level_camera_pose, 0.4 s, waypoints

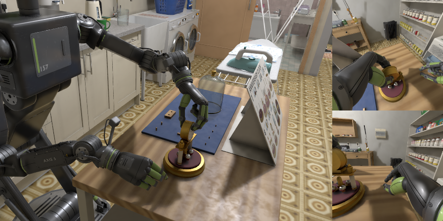R 19 534 594, 73 66 21, 60 -45 -66, 0, tips 15 37 124, 16 57 126, 6 44 75, -10 40 66, -21 39 59. L 99 442 732, -20 87 -46, -89 3 45, 21, tips 15 -28 124, 24 -64 125, 7 -64 126, -10 -42 56, -22 -41 51. Base. Camera 596, 3 47 88, 100 -6 0
R505633399573566521560455434000t500500500i500500500m500500500r500500500l500500500 L525610433480587454411503545021t500500500i500500500m500500500r500500500l500500500 B500500500

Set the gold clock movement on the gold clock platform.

R505633399572566521560455434000t500499500r500501500 L525611433480586453410504544007t500501500i500501500m500501500r500500501 B499500500
